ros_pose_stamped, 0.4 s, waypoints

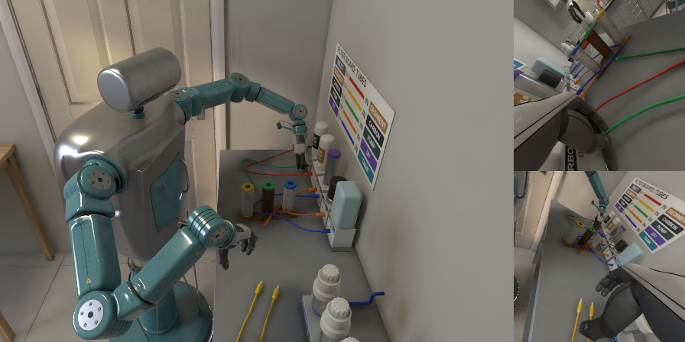R 421 -192 185, 0 -1 -100, 42 91 -1, 58, tips 15 10 124, 21 83 125, 4 83 125. L 481 491 43, 12 4 -99, -33 94 0, 7, tips 15 -35 125, 21 -55 125, 4 -59 126. Base. Camera 625 -810 928, -20 79 -58, 96 27 3
right_pose: {position: {x: 0.4208, y: -0.1921, z: 0.1849}, orientation: {x: 0.214, y: 0.977, z: -0.003, w: 0.001}}
right_gripper: {position: 0.0583}
right_thumb: {thumb_x: 0.0152, thumb_y: 0.0098, thumb_z: 0.1244}
right_index: {index_x: 0.0209, index_y: 0.0830, index_z: 0.1253}
right_middle: {middle_x: 0.0044, middle_y: 0.0832, middle_z: 0.1250}
left_pose: {position: {x: 0.4814, y: 0.4915, z: 0.0429}, orientation: {x: -0.167, y: 0.984, z: 0.008, w: 0.063}}
left_gripper: {position: 0.0070}
left_thumb: {thumb_x: 0.0154, thumb_y: -0.0352, thumb_z: 0.1245}
left_index: {index_x: 0.0209, index_y: -0.0553, index_z: 0.1254}
left_middle: {middle_x: 0.0037, middle_y: -0.0591, middle_z: 0.1256}
base: {forward: 0.0000, left: 0.0000, turn_left: 0.000}

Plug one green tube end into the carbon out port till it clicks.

right_pose: {position: {x: 0.4208, y: -0.1920, z: 0.1849}, orientation: {x: 0.214, y: 0.977, z: -0.003, w: 0.001}}
right_gripper: {position: 0.0584}
right_thumb: {thumb_x: 0.0154, thumb_y: 0.0098, thumb_z: 0.1244}
right_index: {index_x: 0.0210, index_y: 0.0835, index_z: 0.1252}
right_middle: {middle_x: 0.0044, middle_y: 0.0831, middle_z: 0.1250}
left_pose: {position: {x: 0.4816, y: 0.4916, z: 0.0425}, orientation: {x: -0.167, y: 0.984, z: 0.008, w: 0.063}}
left_gripper: {position: 0.0000}
left_thumb: {thumb_x: 0.0155, thumb_y: -0.0438, thumb_z: 0.1242}
left_index: {index_x: 0.0211, index_y: -0.0475, index_z: 0.1246}
left_middle: {middle_x: 0.0038, middle_y: -0.0592, middle_z: 0.1248}
base: {forward: 0.0000, left: -0.0001, turn_left: 0.000}
